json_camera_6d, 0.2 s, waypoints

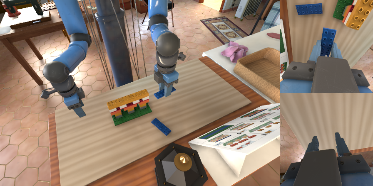R -266 75 672, 7 65 75, 37 68 -63, 48. L 109 -11 647, 9 66 75, -48 -63 61, 31. Base. Camera 1432, -7 -65 -75
{"right": {"position": [-0.266, 0.075, 0.672], "rotation": [0.924, -0.329, 0.193, 0.374, 0.683, -0.627], "gripper": 0.048}, "left": {"position": [0.109, -0.011, 0.647], "rotation": [-0.873, 0.412, -0.260, -0.479, -0.632, 0.609], "gripper": 0.031}, "base": [0.000, 0.000, 0.000]}

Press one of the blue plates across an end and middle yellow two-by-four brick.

{"right": {"position": [-0.266, 0.075, 0.672], "rotation": [0.924, -0.329, 0.193, 0.374, 0.683, -0.627], "gripper": 0.048}, "left": {"position": [0.049, -0.015, 0.647], "rotation": [-0.900, 0.370, -0.230, -0.429, -0.659, 0.618], "gripper": 0.000}, "base": [0.000, 0.000, 0.000]}
